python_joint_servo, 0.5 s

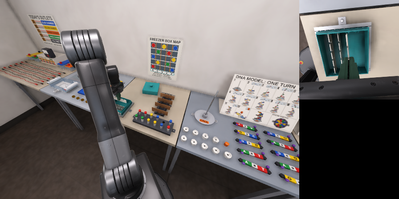R joints 3 40 80 0 60 -43, 579 -95 889, 0 0 -100, 65 -76 0, 1. Torso joints 395. Base. Camera -92 -36 1443, 67 -32 -67, -43 -90 0
arm.servo_j([0.055, 0.694, 1.404, -0.005, 1.047, -0.758])
arm.gripper.move(0.001)
torso.move(0.395)
base.move(0.000, 0.000, 0.000)

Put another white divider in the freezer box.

arm.servo_j([0.058, 0.704, 1.411, -0.001, 1.028, -0.762])
arm.gripper.move(0.000)
